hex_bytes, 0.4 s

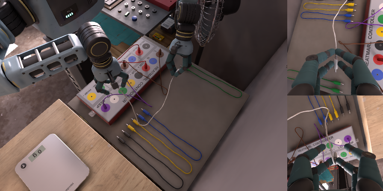R -131 569 368, 3 100 5, -89 5 -45, 44, tips 19 -30 131, 19 30 131, -19 8 126, -19 -8 126. L 108 638 466, -13 88 -46, -86 13 49, 0, tips 19 7 130, 19 -7 130, -19 -10 131, -19 14 131. Base. Camera 751, -3 87 49, 100 4 0

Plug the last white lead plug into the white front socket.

7D282BB257DF83F7D19C780080080080080080080080080080080080088F90A70895999B697FFF800800800800800800800800800800800800800800800
